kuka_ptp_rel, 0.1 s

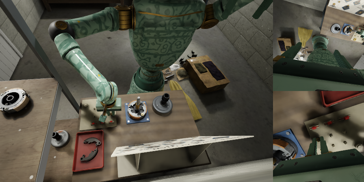R joints 117 58 -127 103 -109 80 23, 479 -340 878, -1 -2 -100, -6 -100 2, 13. L joints 160 28 -103 86 -92 140 -172, 374 139 1322, 3 -1 -100, 0 -100 1, 110. Torso joints 283. Base. Camera 781 -286 1527, -55 12 -83, 14 99 6

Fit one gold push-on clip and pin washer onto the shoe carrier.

R: PTP_REL {A1 1.33, A2 0.78, A3 0.12, A4 0.95, A5 -0.03, A6 1.19, A7 -0.20}
R: GRIP(0.0)
L: PTP_REL {A1 0.04, A2 0.04, A3 0.03, A4 0.07, A5 0.02, A6 0.00, A7 0.05}
